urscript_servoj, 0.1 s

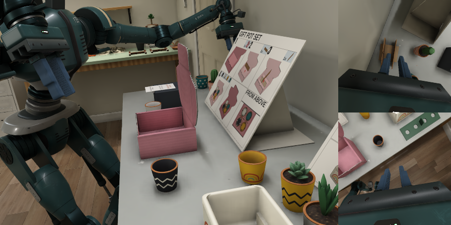R joints 63 62 -32 123 -103 112 30, 425 -312 238, 39 -3 -92, 24 -96 13, 26. L joints 60 60 -26 60 -104 100 -53, 524 531 158, 28 -26 -92, -69 -73 -1, 22. Torso joints 334. Base. Camera 848 -662 363, -46 82 -35, 88 46 -10
servoj([1.1001, 1.0886, -0.5515, 2.1437, -1.8018, 1.9541, 0.5313]) # right
rq_move(196) # right
servoj([1.0473, 1.0555, -0.4573, 1.0530, -1.8163, 1.7369, -0.9329]) # left
rq_move(205) # left
set_torso([0.334])
set_base([0.000, 0.000, 0.0000])

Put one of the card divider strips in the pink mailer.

servoj([1.1000, 1.0893, -0.5507, 2.1443, -1.8002, 1.9544, 0.5318]) # right
servoj([1.1377, 1.0015, -0.5139, 0.8565, -1.9010, 1.7101, -1.0223]) # left
set_base([0.000, 0.000, 0.0001])
